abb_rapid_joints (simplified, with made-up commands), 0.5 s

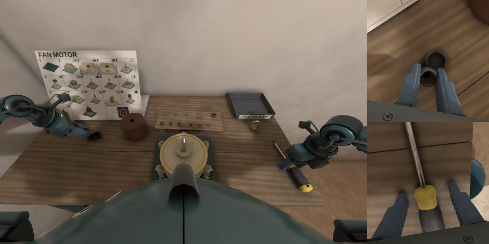R joints 93 88 -117 121 -103 70 29, 315 -393 16, -1 -1 -100, 12 -99 1, 56. L joints 102 81 -122 99 -74 49 -39, 446 401 48, 28 -32 -90, -74 -68 2, 21. Torso joints 386. Base. Head 0 49. Camera 108 0 491, 66 0 -75, 0 -100 0
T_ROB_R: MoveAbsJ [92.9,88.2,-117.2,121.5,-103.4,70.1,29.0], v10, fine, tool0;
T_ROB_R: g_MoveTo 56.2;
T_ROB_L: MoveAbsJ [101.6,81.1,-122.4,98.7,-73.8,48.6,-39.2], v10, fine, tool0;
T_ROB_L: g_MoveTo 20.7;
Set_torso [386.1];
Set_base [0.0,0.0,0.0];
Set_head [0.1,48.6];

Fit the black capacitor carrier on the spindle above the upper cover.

T_ROB_R: MoveAbsJ [96.1,90.1,-112.5,123.6,-99.6,76.5,27.8], v40, fine, tool0;
T_ROB_L: MoveAbsJ [105.5,83.1,-119.0,103.9,-76.4,55.1,-34.1], v50, fine, tool0;
T_ROB_L: g_MoveTo 0.2;
Set_base [-0.1,-0.1,0.0];
